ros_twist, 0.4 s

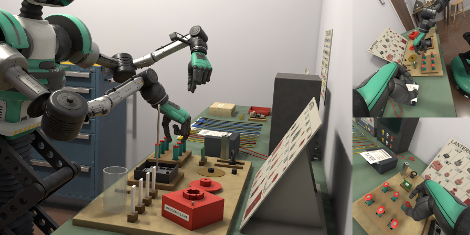R 484 123 103, -6 20 -98, 97 25 0, 14, tips 15 26 124, 15 67 125, 6 44 74, -10 40 66, -21 39 60. L 472 377 234, -15 -8 -99, -46 89 0, 15, tips 15 -26 124, 15 -67 125, 6 -44 75, -10 -40 66, -21 -39 60. Base. Camera 800 -1215 438, -23 95 -19, 97 24 4

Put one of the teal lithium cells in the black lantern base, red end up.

right_twist: {linear: {x: 0.000, y: -0.003, z: -0.025}, angular: {x: 0.00, y: 0.00, z: 0.00}}
right_gripper: {position: 0.014}
right_thumb: {thumb_x: 0.000, thumb_y: 0.000, thumb_z: 0.000}
right_index: {index_x: 0.000, index_y: 0.000, index_z: 0.000}
right_middle: {middle_x: 0.000, middle_y: 0.000, middle_z: 0.000}
right_ring: {ring_x: 0.000, ring_y: 0.000, ring_z: 0.000}
right_little: {little_x: 0.000, little_y: 0.000, little_z: 0.000}
left_twist: {linear: {x: 0.000, y: 0.000, z: 0.000}, angular: {x: 0.00, y: 0.00, z: 0.00}}
left_gripper: {position: 0.015}
left_thumb: {thumb_x: 0.000, thumb_y: 0.000, thumb_z: 0.000}
left_index: {index_x: 0.000, index_y: 0.000, index_z: 0.000}
left_middle: {middle_x: 0.000, middle_y: 0.000, middle_z: 0.000}
left_ring: {ring_x: 0.000, ring_y: 0.000, ring_z: 0.000}
left_little: {little_x: 0.000, little_y: 0.000, little_z: 0.000}
cmd_vel: {linear: {x: 0.000, y: 0.000}, angular: {z: 0.000}}
